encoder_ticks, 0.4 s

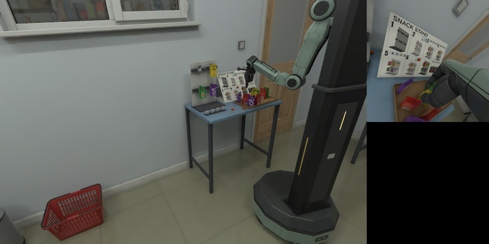R joints -27 6 110 -34 -89 49, 573 137 192, 8 -3 -100, 87 -49 9, 6, tips 20 38 149, 21 74 150, 8 52 89, -13 48 79. Torso joints 783. Base. Camera -875 985 622, 89 -16 -43, -21 -98 -8
1735,2113,3297,1667,1038,2611,6,20,38,149,21,74,150,8,52,89,-13,48,79,783,0,0,2048

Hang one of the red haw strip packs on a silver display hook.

1737,2100,3234,1657,1089,2662,6,20,38,149,21,74,150,8,52,89,-13,48,80,783,0,0,2048
